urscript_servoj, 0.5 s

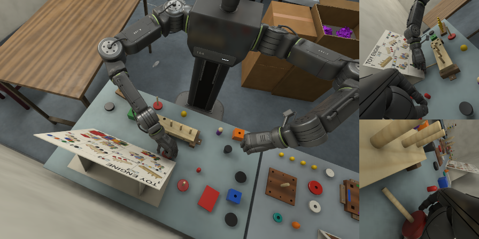R joints 81 39 -100 92 91 -31 -52, 573 -69 29, 44 2 -90, -4 100 0, 42, tips 13 2 104, 13 77 106, 5 37 62, -8 34 56, -18 33 50. L joints 114 58 -110 99 127 -60 -44, 506 203 206, 0 0 -100, -26 97 0, 0, tips 12 -32 103, 15 -41 105, 5 -37 57, -8 -35 51, -18 -33 46. Torso joints 657. Base. Camera 788 8 801, -45 -9 -89, -30 95 6
servoj([1.4156, 0.6808, -1.7394, 1.6098, 1.5968, -0.5488, -0.9116]) # right
rq_move(123) # right
set_thumb([0.013, 0.002, 0.104]) # right
set_index([0.013, 0.077, 0.106]) # right
set_middle([0.005, 0.037, 0.062]) # right
set_ring([-0.008, 0.034, 0.056]) # right
set_little([-0.018, 0.033, 0.050]) # right
servoj([1.9871, 1.0166, -1.9145, 1.7214, 2.2122, -1.0533, -0.7608]) # left
rq_move(255) # left
set_thumb([0.012, -0.032, 0.103]) # left
set_index([0.015, -0.041, 0.105]) # left
set_middle([0.005, -0.037, 0.057]) # left
set_ring([-0.008, -0.035, 0.051]) # left
set_little([-0.018, -0.033, 0.046]) # left
set_torso([0.657])
set_base([0.000, 0.000, 0.0000])

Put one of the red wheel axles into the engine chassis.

servoj([1.4109, 0.6793, -1.7395, 1.6046, 1.5978, -0.5471, -0.9165]) # right
rq_move(149) # right
set_thumb([0.013, 0.008, 0.104]) # right
set_index([0.013, 0.071, 0.105]) # right
set_middle([0.005, 0.037, 0.063]) # right
servoj([1.9856, 1.0149, -1.9143, 1.7184, 2.2134, -1.0535, -0.7623]) # left
set_thumb([0.013, -0.036, 0.102]) # left
set_index([0.015, -0.038, 0.104]) # left
set_little([-0.018, -0.033, 0.047]) # left
